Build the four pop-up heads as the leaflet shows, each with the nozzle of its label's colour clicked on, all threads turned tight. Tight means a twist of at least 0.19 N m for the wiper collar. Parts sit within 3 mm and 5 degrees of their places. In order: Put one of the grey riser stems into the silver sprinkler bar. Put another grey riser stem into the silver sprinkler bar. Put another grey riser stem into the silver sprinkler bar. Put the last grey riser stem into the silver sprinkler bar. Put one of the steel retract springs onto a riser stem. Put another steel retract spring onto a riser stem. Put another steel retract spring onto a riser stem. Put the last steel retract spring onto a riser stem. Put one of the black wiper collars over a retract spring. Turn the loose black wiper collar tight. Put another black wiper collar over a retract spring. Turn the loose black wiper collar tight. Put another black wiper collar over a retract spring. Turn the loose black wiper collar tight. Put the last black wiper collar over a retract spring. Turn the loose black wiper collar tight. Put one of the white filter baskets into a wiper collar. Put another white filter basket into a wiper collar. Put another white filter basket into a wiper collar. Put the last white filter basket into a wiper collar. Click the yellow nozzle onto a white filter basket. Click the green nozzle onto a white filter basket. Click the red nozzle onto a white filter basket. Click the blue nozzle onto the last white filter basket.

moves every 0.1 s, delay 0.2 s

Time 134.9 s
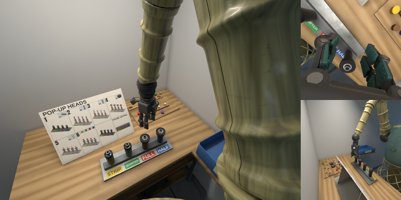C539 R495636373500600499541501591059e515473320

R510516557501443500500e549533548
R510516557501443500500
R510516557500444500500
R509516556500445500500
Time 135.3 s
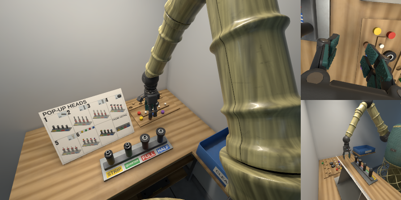C539 R499642396501600499469501595059e535486343

R509516556501446501500e546548536
R509516557501448501500e542551533
R510516557501451500500e533552529
R509518556501455500500
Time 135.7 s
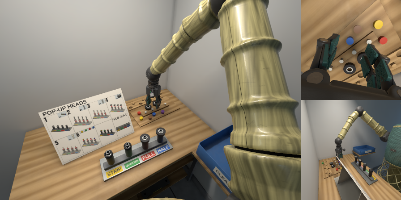C539 R503648421501600499409502540059e556505360

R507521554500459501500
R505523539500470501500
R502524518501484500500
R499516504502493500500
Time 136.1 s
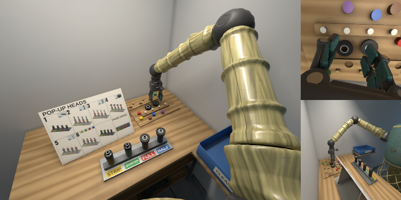C539 R508656449501600500407501464059e567528372

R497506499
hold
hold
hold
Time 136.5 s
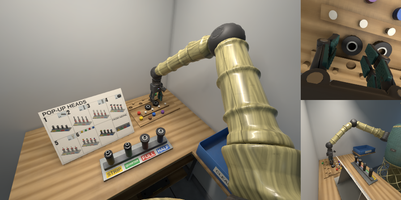C539 R509663454501600501413501450059e566535375

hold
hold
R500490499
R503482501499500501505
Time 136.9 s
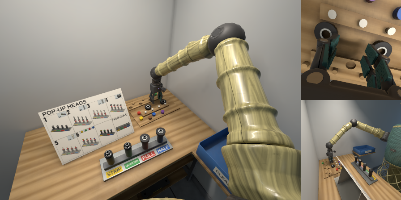C539 R509663454501600501413501450059e566535375

R515478505e518495495
R528482510e523498495
R533499512e520506499
R530515511e514514503
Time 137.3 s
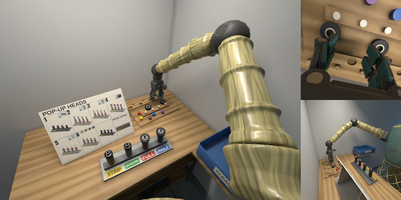C539 R510658454500600500413500450064e570533373

R518522506500500499500e506515504
R506517502
R500508500
hold
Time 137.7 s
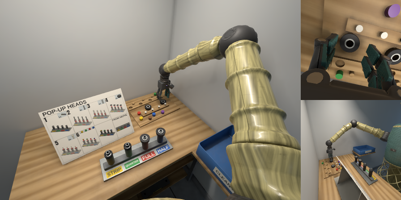C539 R523660459500600500413499450064e576538374

hold
hold
hold
hold
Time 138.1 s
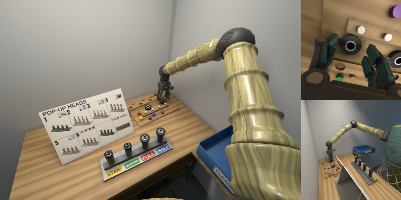C539 R523663459500600500413500450064e576539374

R499499499
R499499498
R500499499
hold
hold
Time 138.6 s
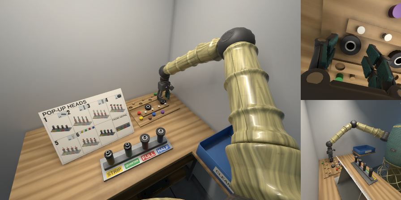C539 R523663459500600500413500450064e575538374

hold
R499505500
R499510500
R500516499
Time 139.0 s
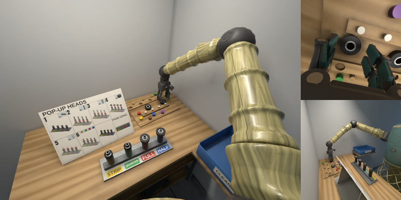C539 R523663459500600500413500450064e576538374

R500518499
R500513499
R499506500500500500476
hold
